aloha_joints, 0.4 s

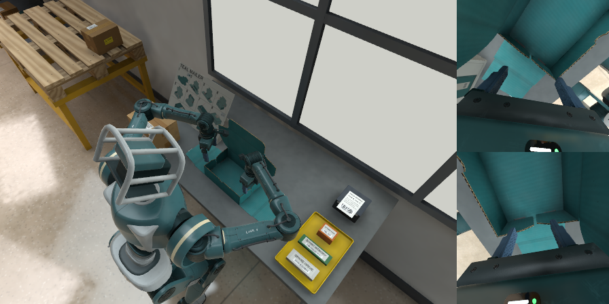R joints 90 37 -90 104 90 -89 -22, 445 -128 85, 1 1 -100, 100 -1 1, 68. L joints 92 40 -87 107 93 -90 3, 437 133 118, 1 -6 -100, -90 -44 2, 97. Torso joints 301. Base. Camera -117 -547 1234, 43 43 -79, 70 -71 -1
[1.598, 0.698, -1.511, 1.865, 1.628, -1.579, 0.053, 0.88, 1.568, 0.644, -1.578, 1.817, 1.565, -1.550, -0.384, 0.62, 0.301, 0.000, 0.000, 0.000]

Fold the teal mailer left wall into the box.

[1.542, 0.922, -1.532, 1.833, 1.650, -1.524, 0.514, 0.91, 1.552, 0.645, -1.591, 1.816, 1.543, -1.532, -0.382, 0.62, 0.301, 0.000, 0.000, 0.000]
